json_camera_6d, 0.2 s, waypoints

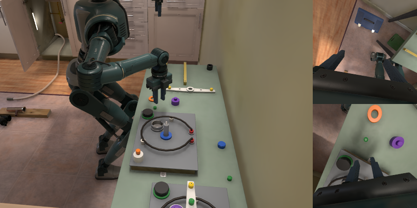R 13 -23 1129, 1 81 59, 76 -39 52, 31. L 12 -624 1684, 0 81 59, 16 58 -80, 110. Base. Camera 741, 0 -81 -59
{"right": {"position": [0.013, -0.023, 1.129], "rotation": [-0.650, -0.444, 0.617, 0.760, -0.385, 0.523], "gripper": 0.031}, "left": {"position": [0.012, -0.624, 1.684], "rotation": [0.988, -0.093, 0.125, 0.156, 0.584, -0.797], "gripper": 0.110}, "base": [0.000, 0.000, 0.000]}

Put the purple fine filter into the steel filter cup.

{"right": {"position": [0.047, -0.036, 1.164], "rotation": [-0.595, -0.470, 0.652, 0.804, -0.353, 0.479], "gripper": 0.031}, "left": {"position": [0.011, -0.624, 1.684], "rotation": [0.988, -0.093, 0.125, 0.156, 0.583, -0.797], "gripper": 0.110}, "base": [0.000, 0.000, 0.000]}
